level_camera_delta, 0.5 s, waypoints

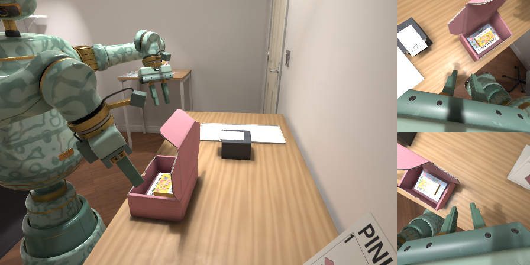R -135 263 403, 33 92 20, 51 0 -86, 30. L -137 242 833, 20 92 -33, -86 0 -52, 30. Base. Camera 474, -1 40 92, 100 3 0

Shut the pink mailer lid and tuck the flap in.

R500500501 L500500501 B501474529
